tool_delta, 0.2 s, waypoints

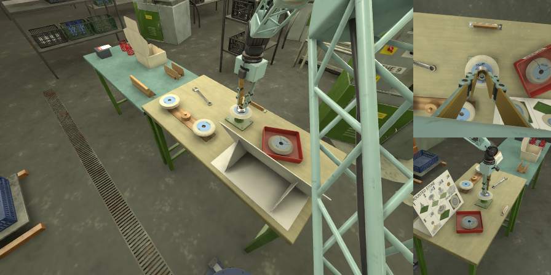R 198 581 729, 0 100 0, 65 0 -76, 28. Camera 725, 0 77 64, 100 0 0

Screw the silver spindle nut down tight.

R500500500500500501483
